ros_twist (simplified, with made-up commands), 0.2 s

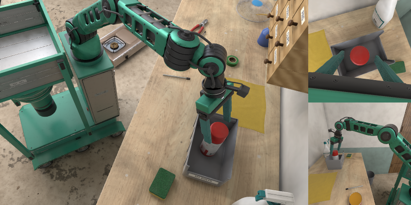R 492 -858 179, 11 -35 -93, -95 -32 0, 102. Camera 113 -1061 880, 28 47 -84, 88 -46 4

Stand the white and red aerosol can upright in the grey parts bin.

twist: {linear: {x: -0.033, y: 0.093, z: 0.163}, angular: {x: 0.00, y: 0.00, z: 0.00}}
gripper: {position: 0.102}
